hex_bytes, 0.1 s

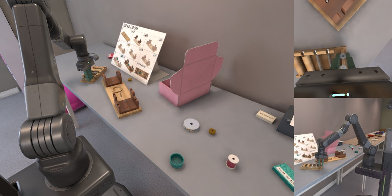R -377 483 880, 0 100 0, -26 0 -97, 20. Base. Camera 514, -2 59 80, 100 3 0

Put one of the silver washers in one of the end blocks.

82A80674C7FC8027ABD9C800800800
